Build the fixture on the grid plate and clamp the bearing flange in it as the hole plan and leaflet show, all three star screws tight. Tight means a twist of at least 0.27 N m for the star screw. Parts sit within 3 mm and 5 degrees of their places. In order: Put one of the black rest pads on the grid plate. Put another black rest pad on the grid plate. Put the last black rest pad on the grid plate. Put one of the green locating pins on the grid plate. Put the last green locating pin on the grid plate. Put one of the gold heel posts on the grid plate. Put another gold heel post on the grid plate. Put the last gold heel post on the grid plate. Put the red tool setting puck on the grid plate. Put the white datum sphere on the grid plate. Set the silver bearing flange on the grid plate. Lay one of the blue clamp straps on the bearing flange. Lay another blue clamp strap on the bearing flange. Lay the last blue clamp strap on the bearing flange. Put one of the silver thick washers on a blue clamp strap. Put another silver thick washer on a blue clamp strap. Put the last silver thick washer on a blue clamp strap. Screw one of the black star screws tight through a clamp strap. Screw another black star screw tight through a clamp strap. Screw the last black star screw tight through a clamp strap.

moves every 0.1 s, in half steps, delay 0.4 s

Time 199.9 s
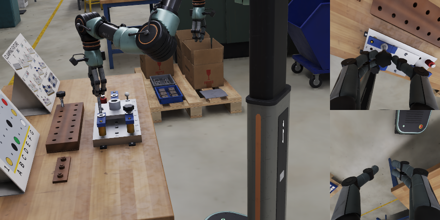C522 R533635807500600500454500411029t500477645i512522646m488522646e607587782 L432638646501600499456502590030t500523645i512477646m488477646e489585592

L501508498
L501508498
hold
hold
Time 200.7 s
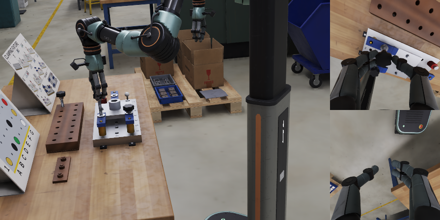C522 R533635807500600500454500411029t500477645i512522646m488522646e607587782 L432642646501600499456502590030t500523645i512477646m488477646e491587594

L501544498
L501538498
L503528500
L503514500499502502500
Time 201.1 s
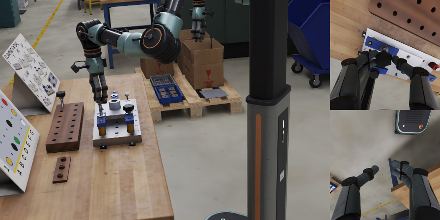C522 R533635807500600500454500411029t500477645i512522646m488522646e607587782 L432646646501600499456502590030t500523645i512477646m488477646e493590597

L501504498500508500500
L501498498500516500500
L501498498500530500500
L503498500500564500500
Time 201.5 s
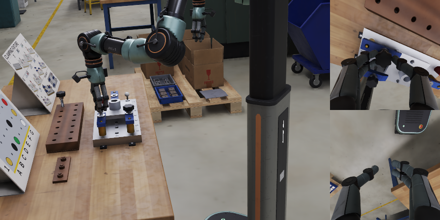C522 R533635807500600500454500411029t500477645i512522646m488522646e607587782 L432654646501600499456502590030t500523645i512477646m488477646e495593600

L504498501500596500500
L506498499502614501500
L506498499502616501500
L504498498500618500500
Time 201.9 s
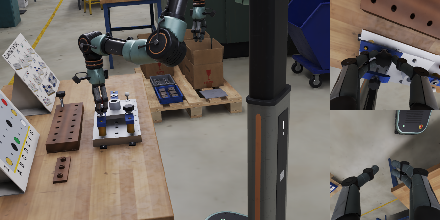C522 R533635807500600500454500411029t500477645i512522646m488522646e607587782 L432654646501600498472502596030t500523645i512477646m488477646e496593600

L504498498500618500500
L504498498500584500500
L503498500500538500500
hold
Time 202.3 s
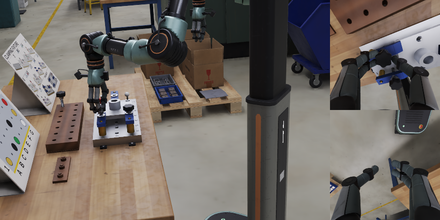C522 R533635807500600500454500411029t500477645i512522646m488522646e607587782 L432654646499600499550502587030t500523645i512477646m488477646e497592599

hold
Lt500491498
Lt500496499i500504499m500503499
Lt500501500i500499500m500499500
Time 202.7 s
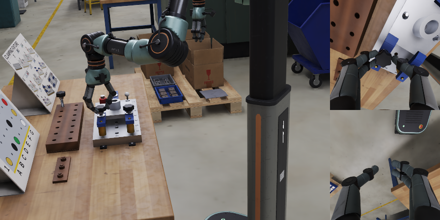C522 R533635807500600500454500411029t500477645i512522646m488522646e607587782 L433654646499600499585502553030t500523645i512477646m488477646e497592598

L500498500t500502500i500498500m500498500
L495496493t500503500i500497500m500497500
L488492486503500500500t500504500i500496500m500496500
L491494480t500506500i500494500m500495500
L498498473t500503499
L496500463t500501499
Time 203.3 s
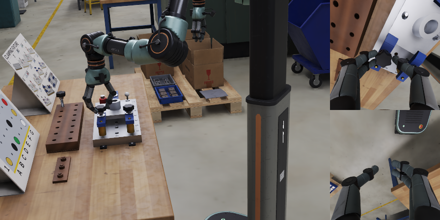C522 R533635807500600500454500411029t500477645i512522646m488522646e607587782 L432654646499600499585501553035t500526645i512475647m488474647e496592598

L487498459
L472500462t500498500
L457500471t500495500
L447500499t500493500
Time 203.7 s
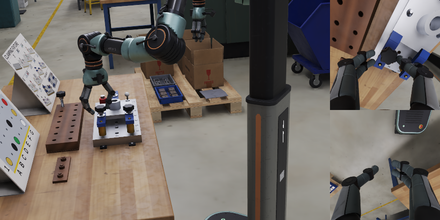C522 R533635807500600499454499411029t500477645i512522646m488522646e607587782 L431654641499600500585501553048t500535645i512470647m488470647e494587593

L446500526t500491499
L469498555t500495499
L501500562
L531498551t500503501
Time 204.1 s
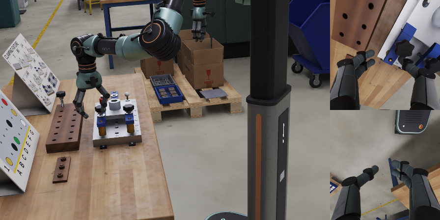C522 R533635806500600500454500411029t500477645i512522646m488522646e607587782 L424654634500600500585501553047t500534645i512469647m488469647e490585592

L551498526t500506502
L559500496t500508502
L552502473t500509502
L534502451t500506501
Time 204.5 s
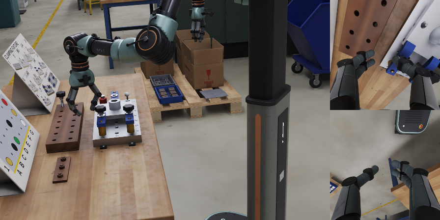C522 R532635807500600499454500411029t500477645i512522646m488522646e607587781 L421654646499600501585501553039t500525644i512469647m488469647e489591602

L508502445
L480502451t500498500
L459502465t500495499
L447500493t500494499
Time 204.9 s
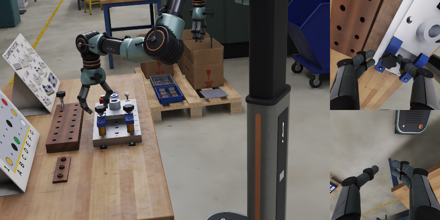C522 R533635807500600499454499411029t500477645i512522646m488522646e608587782 L430654643499600501584501554050t500537646i512469647m488469647e494589594

L447498522t500492499
L464498551t500494499
L494500562
L527500552t500503501
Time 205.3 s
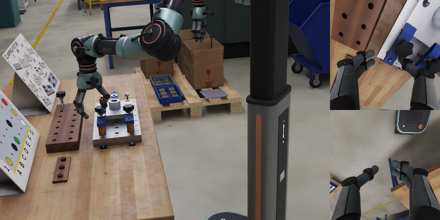C522 R533635806500600500454500411029t500477645i512522646m488522646e607587781 L425654634500600500585500553049t500535646i512469647m488469647e490585591

L549498532t500506501
L559500503t500507502
L556500478t500508501
L537502453t500506501
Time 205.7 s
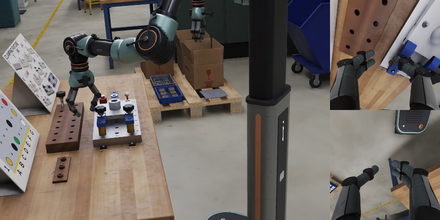C522 R532635807500600500454500411029t500477645i512522646m488522646e607587781 L420654645499600501585501553039t500525644i512469647m488469647e489591602

L513502446
L486502450
L464502461t500496500
L450500486t500494499
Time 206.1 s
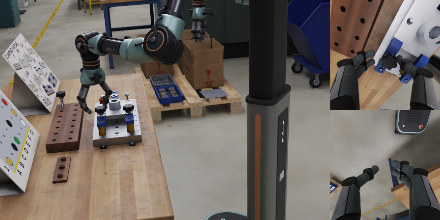C522 R533635807500600499454499411029t500477645i512522646m488522646e608587782 L430654643499600501584501554050t500536646i512469647m488469647e494589595

L444500512t500492499
L459498544t500493499
L487500561
L519500556
